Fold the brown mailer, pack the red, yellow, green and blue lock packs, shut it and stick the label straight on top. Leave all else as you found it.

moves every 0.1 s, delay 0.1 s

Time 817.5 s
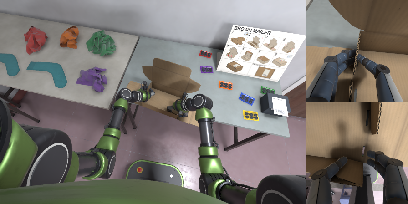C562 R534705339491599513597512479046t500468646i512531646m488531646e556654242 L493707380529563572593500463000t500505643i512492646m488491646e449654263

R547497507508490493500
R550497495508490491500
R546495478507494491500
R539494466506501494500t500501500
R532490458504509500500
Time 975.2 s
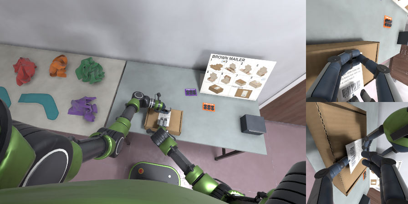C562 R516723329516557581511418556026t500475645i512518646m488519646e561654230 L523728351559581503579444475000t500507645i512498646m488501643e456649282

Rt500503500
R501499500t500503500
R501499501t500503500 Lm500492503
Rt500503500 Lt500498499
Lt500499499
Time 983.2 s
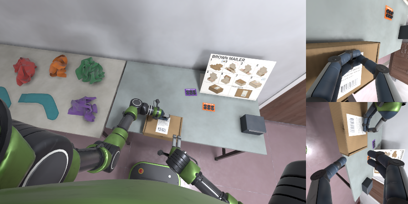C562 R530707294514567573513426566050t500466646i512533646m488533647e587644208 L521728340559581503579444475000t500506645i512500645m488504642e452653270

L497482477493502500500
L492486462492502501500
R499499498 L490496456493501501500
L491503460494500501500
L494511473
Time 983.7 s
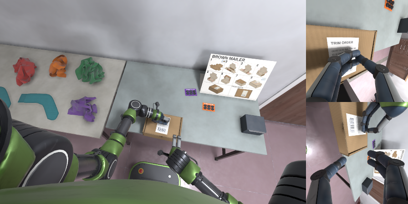C562 R530706294514567573513426566050t500466646i512533646m488533647e587644207 L519723329558581495579443478000t500505644i512499645m488501643e449654260

L497515485
L499517494t500493498i500502499m500499501
L500515498t500498499i500499500m500496502
L500510499t500498499i500499500m500495502
L499508500t500498499m500495502
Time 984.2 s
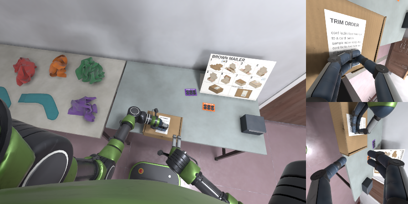C562 R530706294514567573513426566050t500466646i512533646m488533647e587644207 L518728322558581492579442480000t500505645i512500645m488501644e448654257

L501507505
L502507511
L504506517
L505506521t500497498i500496502m500493503
L505506522
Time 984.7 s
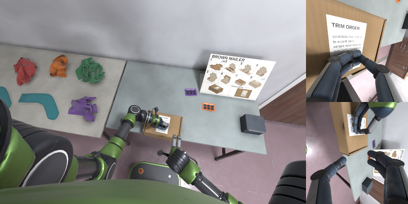C562 R530706295514567573513426566050t500466646i512533646m488533647e587645209 L519729326557582492579442480000t500507646i512501644m488502643e449654261

L505506521
L504506521m500492503
L504506520i500494501
L503506515t500497499i500494502
hold
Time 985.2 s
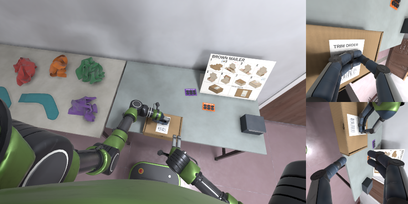C562 R530706295514567573513426566050t500466646i512533646m488533647e587644208 L520728334557582492579442480000t500508645i512502644m488503642e452653269

Li500494502m500491503
hold
Lt500498499
Lm500491504
L501507506i500494502
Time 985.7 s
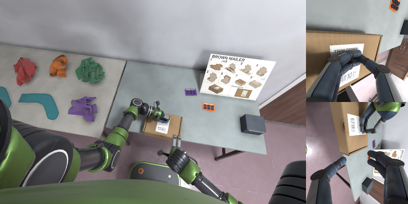C562 R530706295514567573513426566050t500466646i512533646m488533647e587644208 L521728336557582492579443480000t500508645i512501644m488502642e453653271

L503507513
L505507520t500498499m500491504
L505507524i500493502m500490504
L505507526500501499500
L505507526t500498499
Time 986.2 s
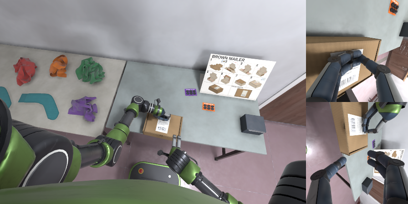C562 R530706295514567573513426566050t500466646i512533646m488533647e587645209 L522728341557582492579443480000t500508645i512502643m488503642e454651277

L505507525
L505507524t500499499
L504507520m500489504
hold
L501507505
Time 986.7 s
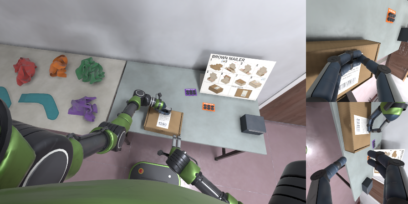C562 R530706295514567573513426566050t500466646i512533646m488533647e587644208 L524728351557581492579442479000t500509645i512502643m488503641e458646291

hold
hold
L500493499501501499500t500499500i500492503m500488505
L498480497502501499500t500507501i500485504m500481506
L489471491504501500500t500521502i500477504m500473505
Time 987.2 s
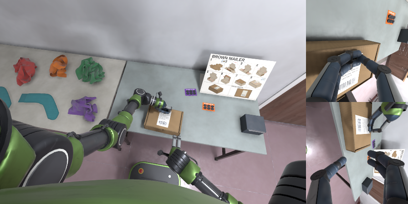C562 R530706295514567573513426566050t500466646i512533646m488533647e587644208 L524728352557582492579443479000t500508645i512500643m488501642e458647290

L478467486507501501500t500528501i500470502m500471502
L463470478510500502500t500522500i500476500m500477500
L452473474511499504500t500511499m500486500
L445477472512498505500t500503499i500495499m500495499
L443478472512498505500m500499500
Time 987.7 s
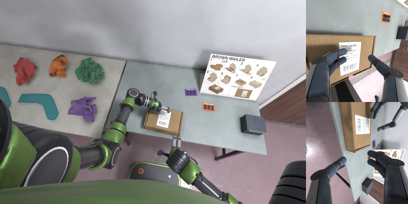C562 R530706294514567573513426566050t500466646i512533646m488533647e587644207 L514716345555583501580447473053t500537646i512467647m488466647e451653269

L442479473512498505500t500499500m500501500
L443478473512498505500t500499500
L443478472513498506500i500501500
L446480473512498506500t500499500m500501500
L462486480508499504500
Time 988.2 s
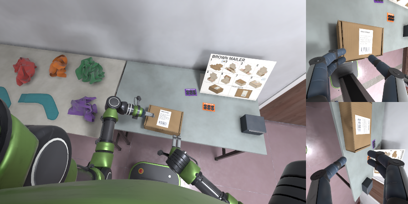C562 R530706294514567573513426566050t500466646i512533646m488533647e587644207 L489706334549585518585459467053t500536645i512466646m488465647e447654245

L480493490t500499500
L493497497501500501500t500499500i500501500m500501500
Lt500499500
hold
hold
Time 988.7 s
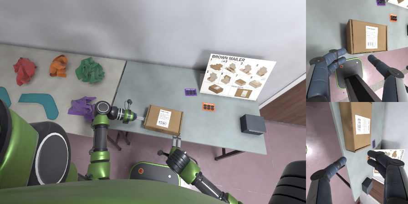C562 R530706294514567573513426566050t500466646i512533646m488533647e587644208 L479703330545586525587464465051t500535645i512467647m488466647e450653237

L500500499
hold
hold
hold
hold
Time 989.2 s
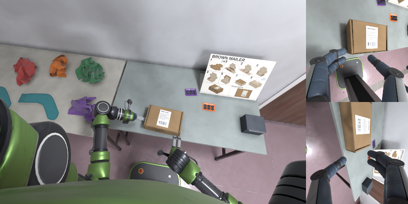C562 R530706294514567573513426566050t500466646i512533646m488533647e587644208 L479703330545586525587464465051t500535645i512467647m488466647e450653237

hold
hold
hold
hold
hold
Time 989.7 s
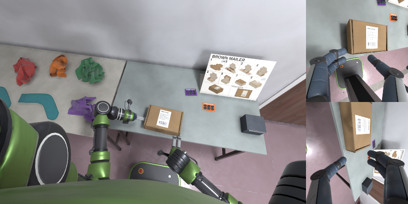C562 R530706294514567573513426566050t500466646i512533646m488533647e587644208 L479703330545586525587464465051t500535645i512467647m488466647e450653237

hold
hold
hold
hold
hold
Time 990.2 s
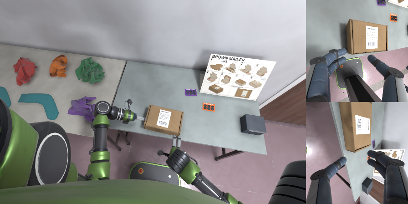C562 R530706294514567573513426566050t500466646i512533646m488533647e587644208 L479703330545586525587464465051t500535645i512467647m488466647e450653237

done
